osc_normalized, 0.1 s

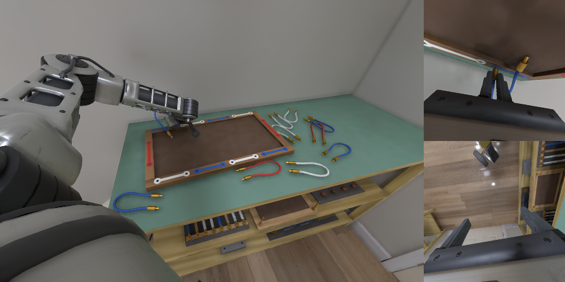R 300 -291 1054, 0 0 -100, 56 83 0, 110. L 488 522 895, 25 70 -67, -94 33 0, 11. Base. Head 35 41. Camera 108 48 1299, 61 44 -66, 58 -81 0

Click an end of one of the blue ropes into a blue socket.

[0.000, 0.000, 0.000, 0.000, 0.000, 0.000, -1.00, -0.005, -0.003, -0.030, -0.027, 0.015, 0.000, 1.00, 0.000, 0.000, 0.000, 0.000, 0.000]
